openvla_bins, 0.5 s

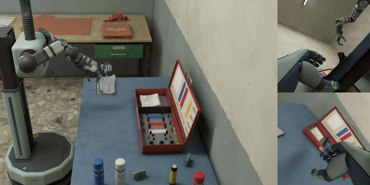R -264 -76 1897, 6 84 53, 100 -9 3, 36, tips 13 15 104, 18 63 106, 3 64 105, -11 64 102. L -227 -131 2381, 15 76 -64, -8 65 76, 61, tips 13 -2 104, 17 -76 105, 3 -76 105, -11 -77 102. Base. Camera 1132, 3 -86 -52

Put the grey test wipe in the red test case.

128 128 128 128 128 128 115 128 128 128 128 128 128 128 128 128 128 128 128 129 135 120 127 129 127 194 128 128 128 128 128 128 128 128 128 128 128 128 128 128 128
